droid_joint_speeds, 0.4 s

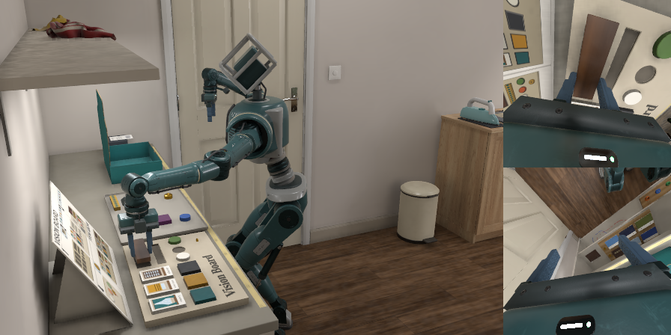R joints 123 88 -90 128 113 -115 45, 280 -360 204, 0 0 -100, 0 100 0, 110. L joints 76 78 -66 36 -100 93 -108, 336 749 56, 0 0 -100, -90 -43 0, 39. Torso joints 326. Base. Camera -95 2038 767, 7 -94 -33, -100 -7 -2

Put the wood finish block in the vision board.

[0.00, 0.00, 0.00, 0.00, 0.00, 0.00, 0.00, 0.00, -0.08, 0.00, -0.01, 0.01, 0.06, -0.06, -0.03, 0.73, 0.000, 0.000, 0.000, 0.000]
